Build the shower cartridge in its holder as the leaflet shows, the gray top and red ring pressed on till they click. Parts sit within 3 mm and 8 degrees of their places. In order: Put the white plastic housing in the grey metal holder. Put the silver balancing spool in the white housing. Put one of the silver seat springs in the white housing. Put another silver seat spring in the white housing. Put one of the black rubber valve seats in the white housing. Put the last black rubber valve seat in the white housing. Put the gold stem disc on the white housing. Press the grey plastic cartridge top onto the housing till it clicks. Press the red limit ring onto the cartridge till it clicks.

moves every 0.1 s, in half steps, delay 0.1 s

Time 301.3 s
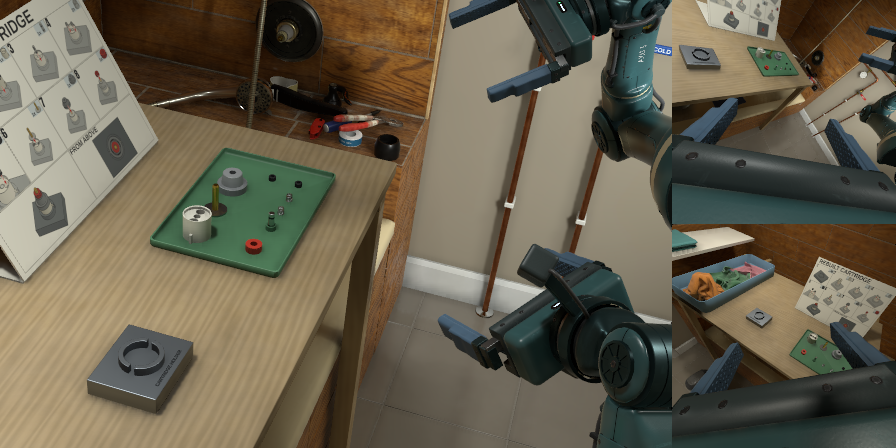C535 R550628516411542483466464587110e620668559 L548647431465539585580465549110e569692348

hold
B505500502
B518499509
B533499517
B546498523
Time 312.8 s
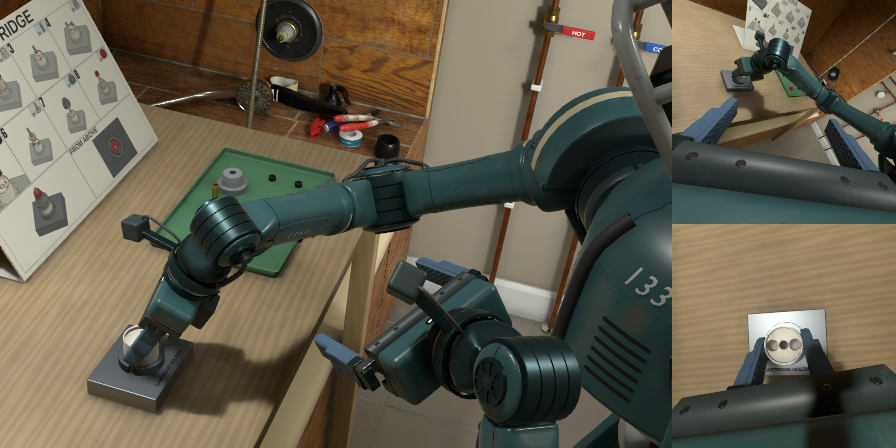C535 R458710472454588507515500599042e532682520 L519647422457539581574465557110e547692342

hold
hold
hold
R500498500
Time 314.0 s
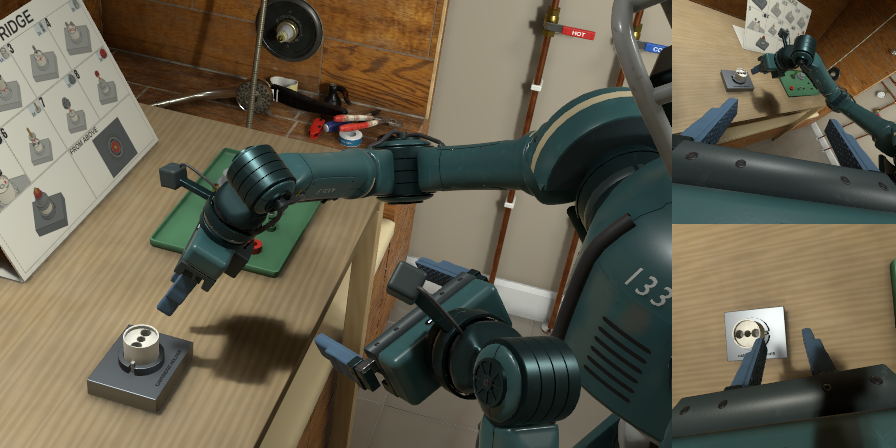C535 R468700490454588509520500598045e543676538 L519647422457539581575465557110e547692342

R540506603500512500500
R540506603500514500496
R538506603501512498500
R538506603501512498496
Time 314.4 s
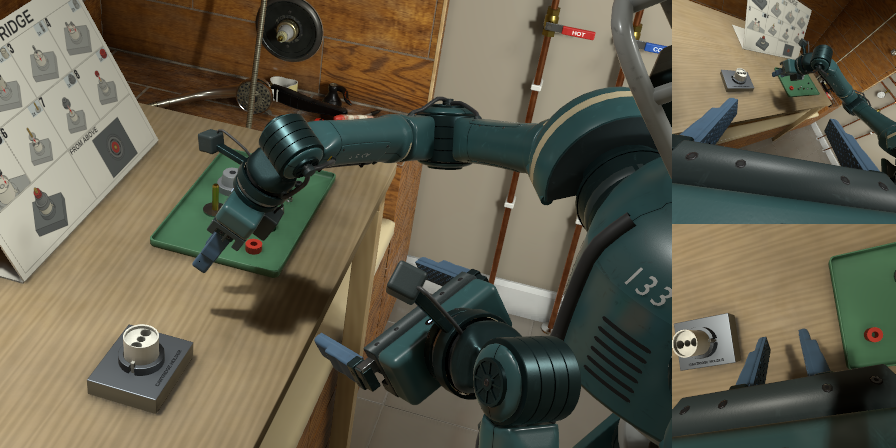C535 R477701512455588513529500596037e560668553 L519647422457539581575465557110e547692342

R540506603500512500500
R540506603500512500500
R540506603500512500500
R537510600500512500500
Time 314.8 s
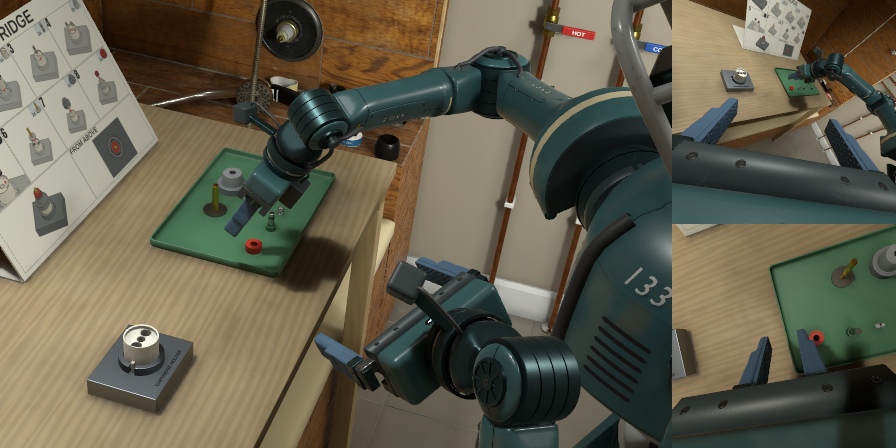C535 R485702534456588517537500593033e576646562 L519647422457539581575465557110e547692342

R534516591
R530522577500504500500
R521524553
R510524526
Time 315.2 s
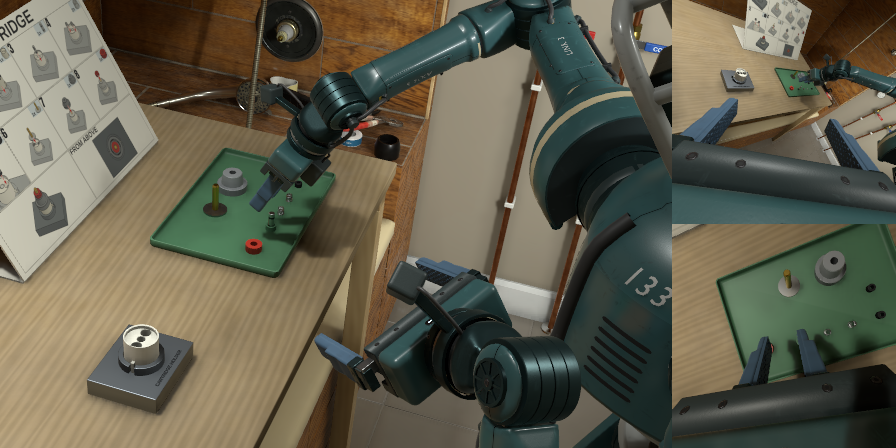C535 R492706552458589519541500591033e581626562 L519647422457539581574465557110e547692342

R504516508
hold
R500500500
hold
R500502500500500500490
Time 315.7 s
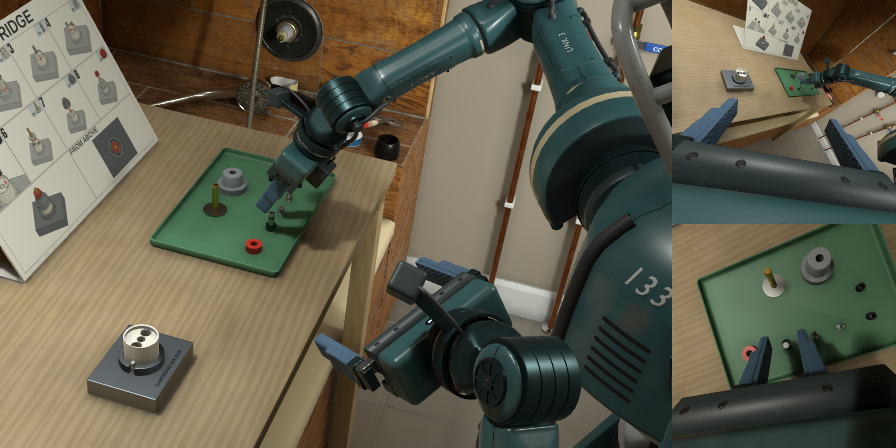C535 R493709553458589519541500591033e581626562 L519647422457539581574465557110e547692342

R501510498
R501520498500500500489
R501522498
R500518500
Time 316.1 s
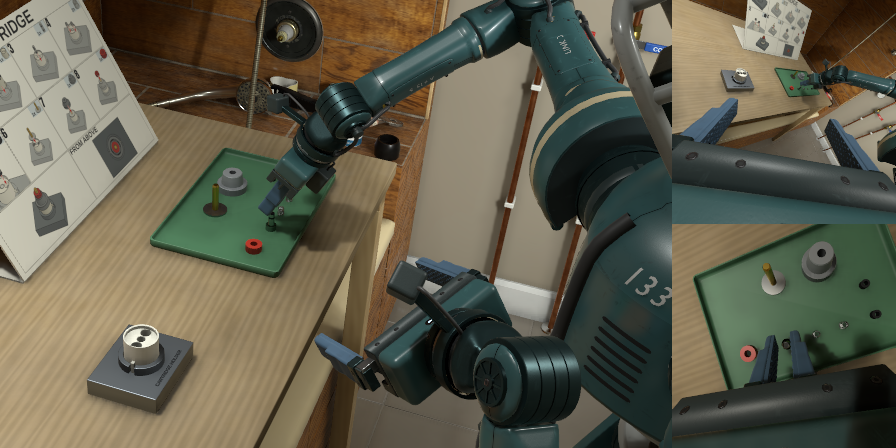C535 R493712553458588519541500591017e580629562 L519647422457539581574465557110e547692342

R500512500
R500506500
hold
hold
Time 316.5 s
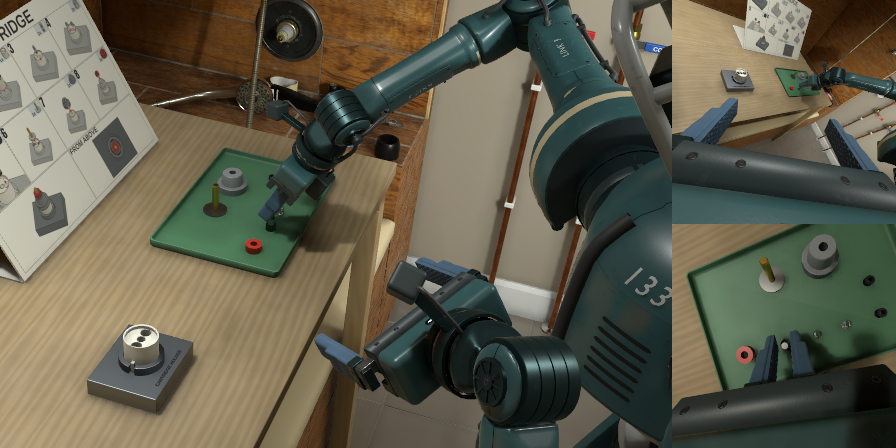C535 R493714553458588519541500591017e580630562 L519647422457539581574465557110e547692342

R500500500500500500490
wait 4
R500500500500500500497
hold
hold
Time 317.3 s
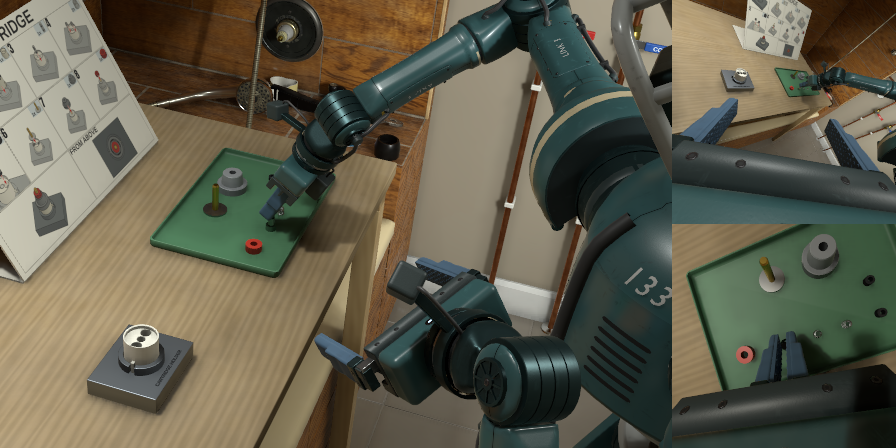C535 R493714553458588519541500591008e580630562 L519647422457539581574465557110e547692342

R500488500
R499474497
R494460486
R490456467500498500500
R480458437501494498500
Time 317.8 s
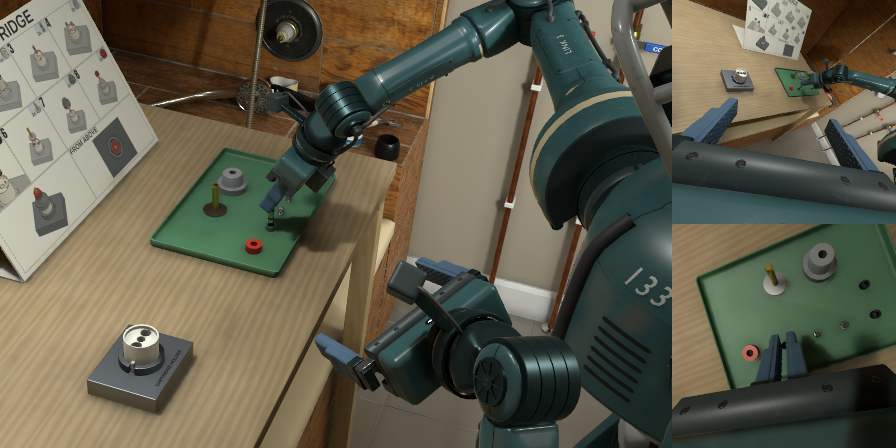C535 R492708551458588519541500591008e580628562 L519647422457539581574465557110e547692342

R472466411501492498500
R468476397500490500500
R466480397500488500500
R465484394500488500500e429638460
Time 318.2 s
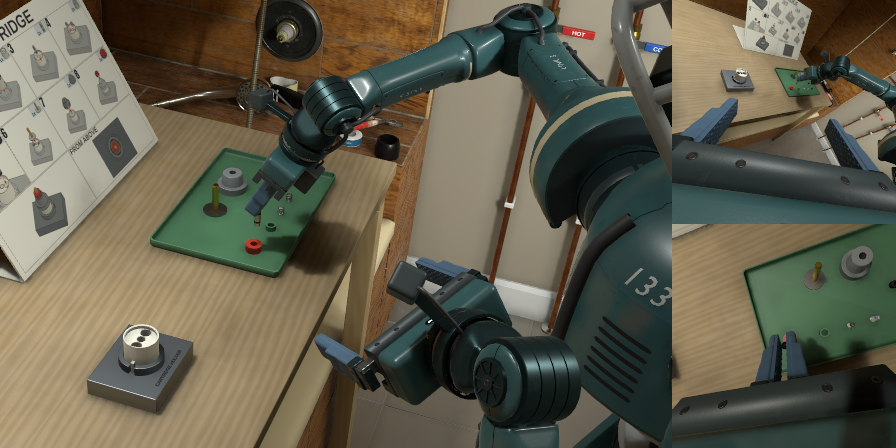C535 R487701532457589516535500594008e573653561 L519647422457539581574465557110e547692342

R466486392500488500500
R466486390500488500500
R467486393500488500500
R466486392500486500500
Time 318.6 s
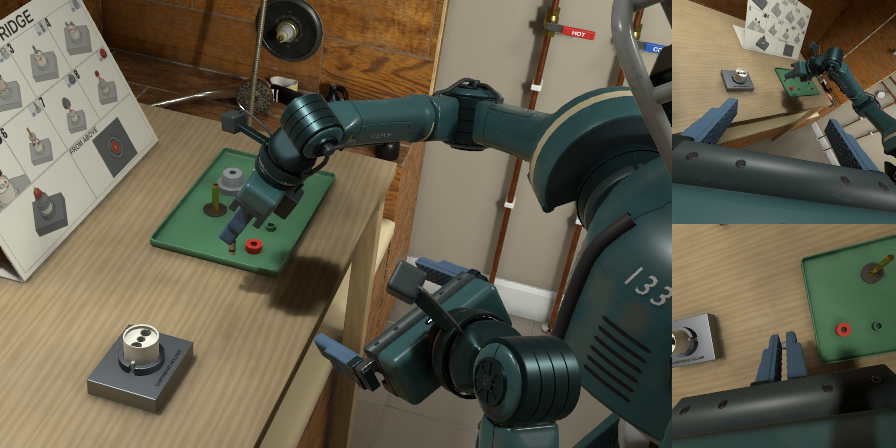C535 R480698513456589513528500596008e560669552 L519647422457539581574465557110e547692342

R465488394500486500500
R464492396500488500500
R464496398499490502500e430500435
R463500406499492502500e438486444
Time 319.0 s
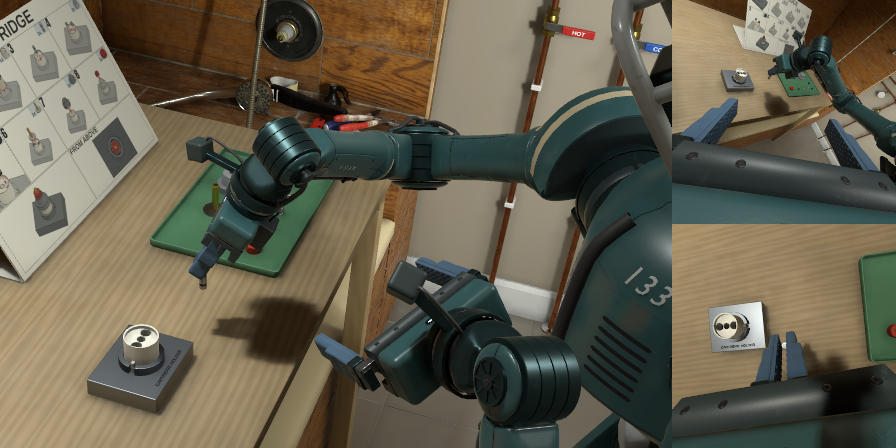C535 R472695487455589508517500598008e538676534 L519647422457539581574465557110e548692342

R465504419e448480454
R475506441e464486463
R484504463498498499500
R493502483
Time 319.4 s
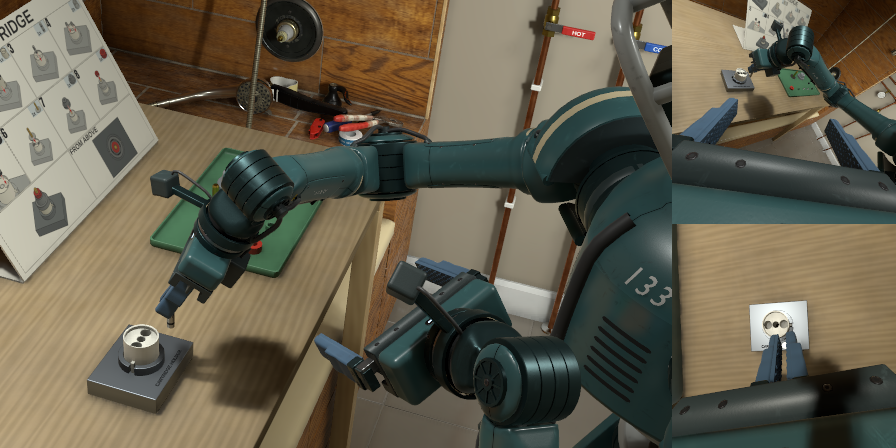C535 R465696472454589507515500599008e530673525 L519647422457539581574465557110e548692342

hold
hold
hold
hold
R488502505
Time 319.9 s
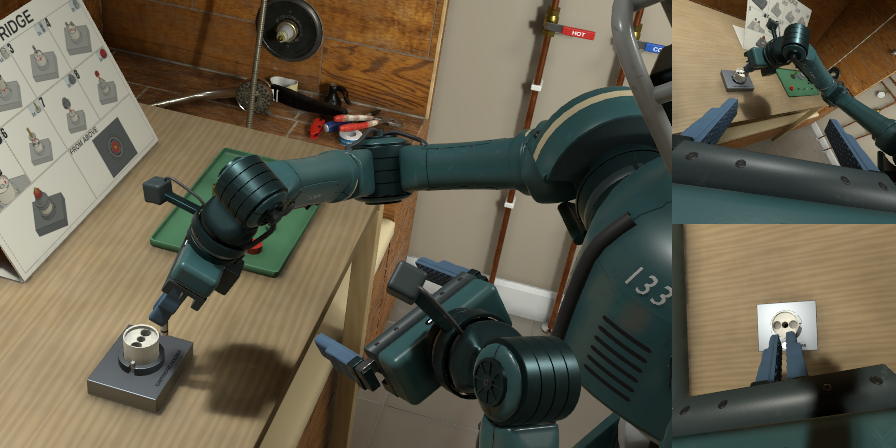C535 R464696470454589506514500599008e530673525 L519647422457539581574465557110e548692342

R475502505
R469504505
R471506505
R480508504
